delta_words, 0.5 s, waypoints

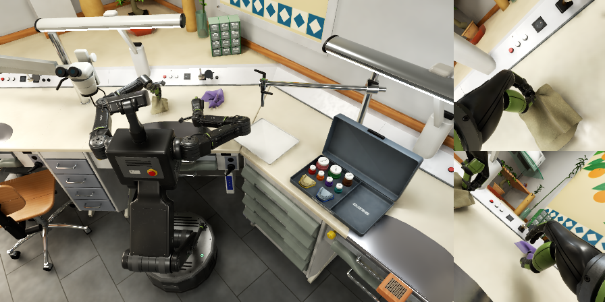R -262 1169 1553, 1 70 71, -13 -71 70, 41, tips 15 19 124, 24 75 125, 7 75 125, -10 40 66, -22 39 60. L -532 1176 1684, 0 100 0, -7 0 -100, 0, tips 20 -45 122, 21 -57 125, 7 -52 124, -10 -43 56, -22 -42 51. Base. Camera 1235, -4 71 70, 100 6 0

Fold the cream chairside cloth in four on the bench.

R right 0 close 1t500500500i500499500m500500500r500500500l500500500 L up 21t500474486i498518492m498513492r500500500l501501501 B500500500
